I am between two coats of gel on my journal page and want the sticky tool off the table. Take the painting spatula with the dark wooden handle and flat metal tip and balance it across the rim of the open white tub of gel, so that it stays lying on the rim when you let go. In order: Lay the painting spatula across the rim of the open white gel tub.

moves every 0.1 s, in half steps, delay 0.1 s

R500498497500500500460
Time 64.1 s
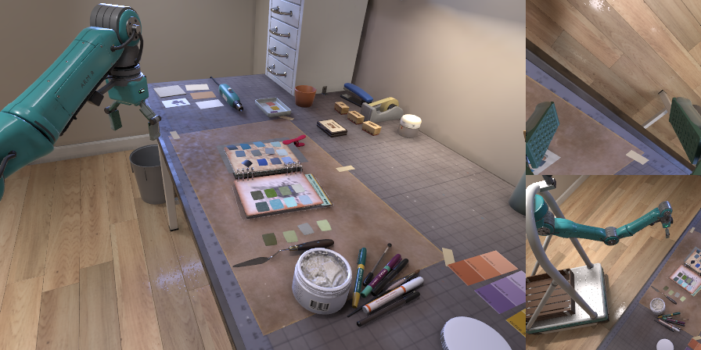C534 R430592430500600500407500537096

R510498491504504499460
R526496478510508496460
R548496461516514494500
R570498446522520491460
R583498437524524491460
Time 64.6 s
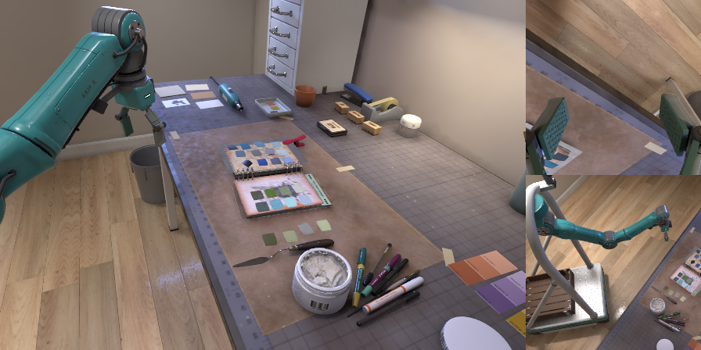C534 R438592424504600509410499544073

R586498434522526491467
R586498434519526491500
R586498434517526492500
R586498434513526493500
R586500432507526496500
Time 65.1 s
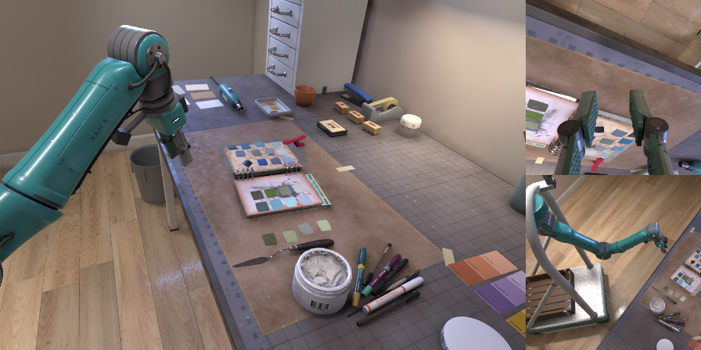C534 R462592407515595526423495564030

R586500432504526499500
R585500433503526500500
R585500433501526501500
R585502433501526501500
R585502433500526500500
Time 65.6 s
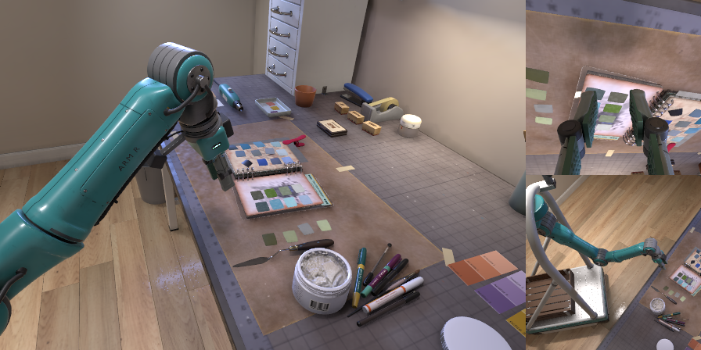C534 R486593388521595524441492581030

R584504431500526500500
R584504431501524501500
R585508433503524500500
R572508442503522500500
R554506456500518500500
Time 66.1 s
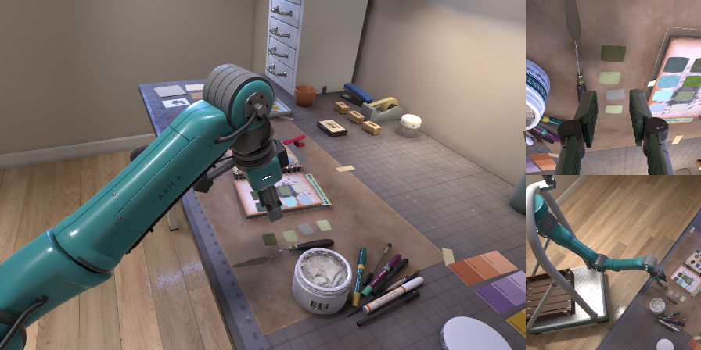C534 R510595371525595520462490592030

R532502473500512500500
R510500488
hold
R499496499
hold
hold
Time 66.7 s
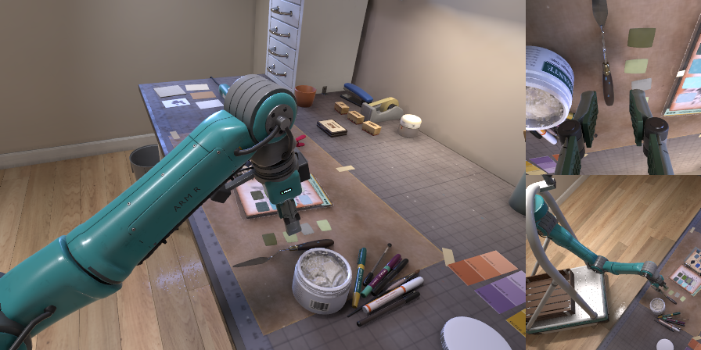C534 R516596366526595519468490594030

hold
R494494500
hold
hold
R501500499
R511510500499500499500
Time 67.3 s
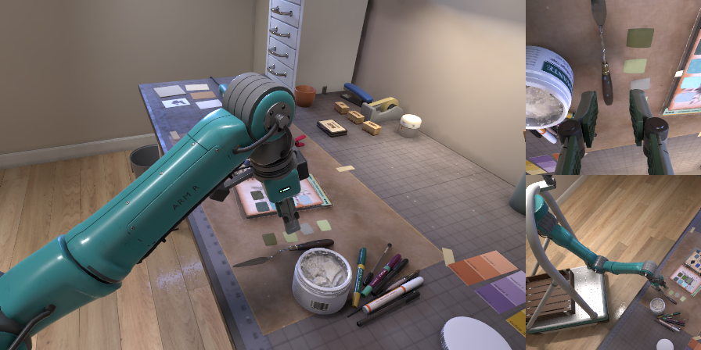C534 R516596366526595519468490594030

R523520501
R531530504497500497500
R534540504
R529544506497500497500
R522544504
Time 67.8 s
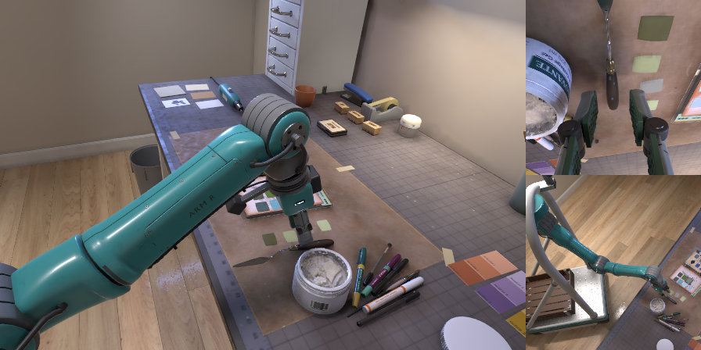C534 R523604367527595517468492595030

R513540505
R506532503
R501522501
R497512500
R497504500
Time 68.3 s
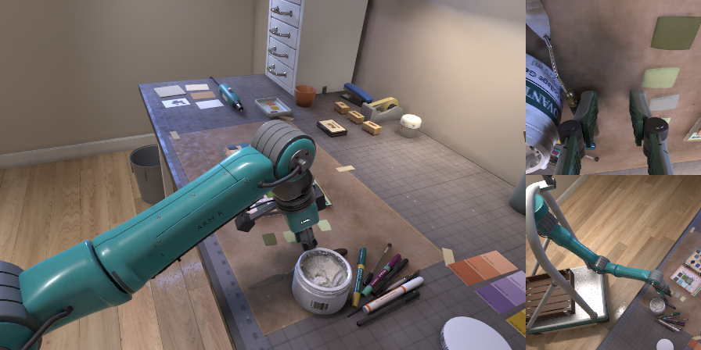C534 R526614368528595516468493595030

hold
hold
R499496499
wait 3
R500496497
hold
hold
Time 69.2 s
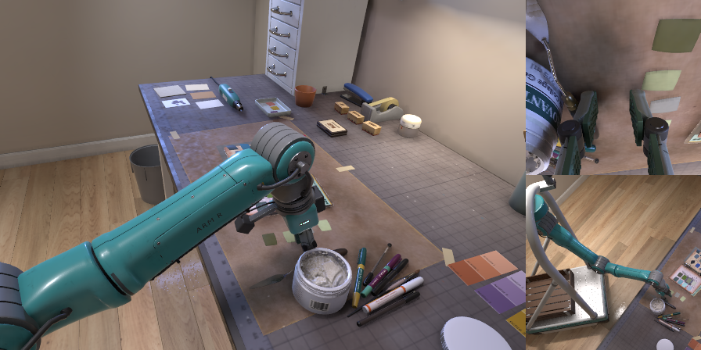C534 R526614368528595516468493595030

hold
R500482500499498501500
R503464503496496504500
R514454501493492507500
R529456496490490509500
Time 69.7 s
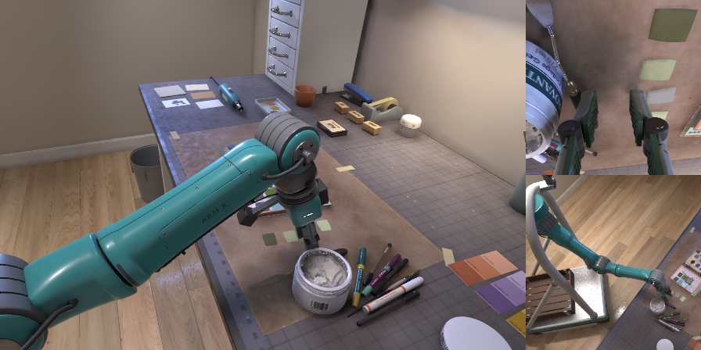C534 R527610369526596515466495594030

R549468488488488514500
R559486484487486515500
R549512482490490509500
R529532487
R513538491
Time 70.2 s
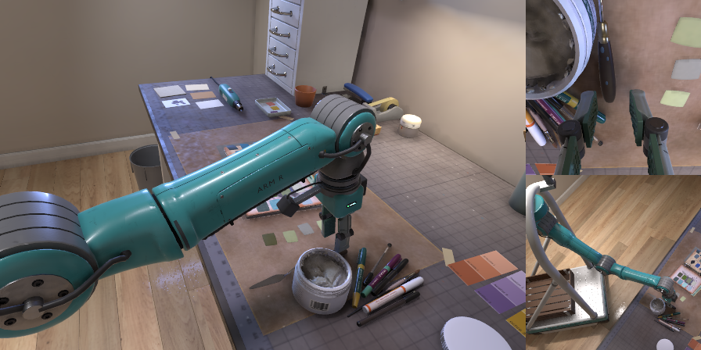C534 R539607366514599507457500590030

R503532494
R499522499
R497512500
R497504500
hold
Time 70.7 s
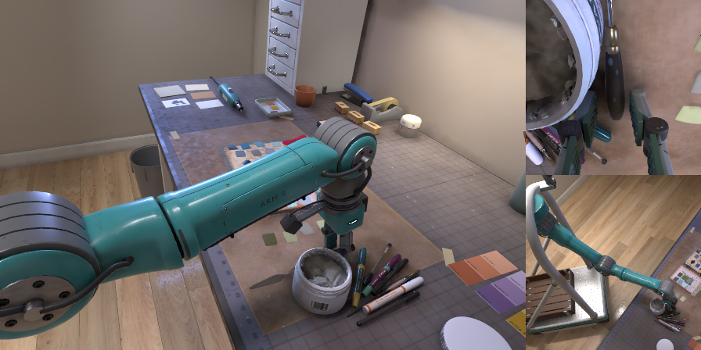C534 R541615365515599507457500590030

hold
R499498499500500500470
hold
hold
hold
hold
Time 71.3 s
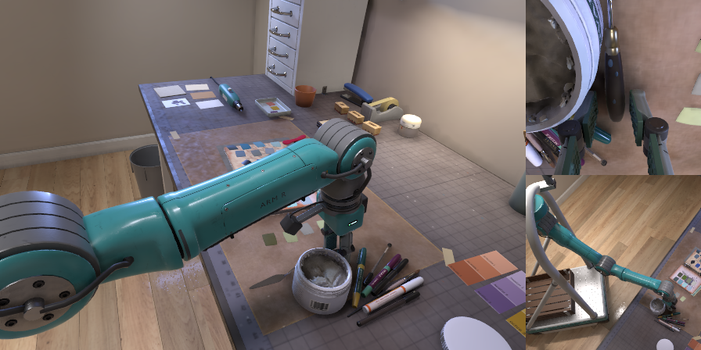C534 R541615365515599507457500590028

hold
hold
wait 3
R496484501
R496470504
R494456505
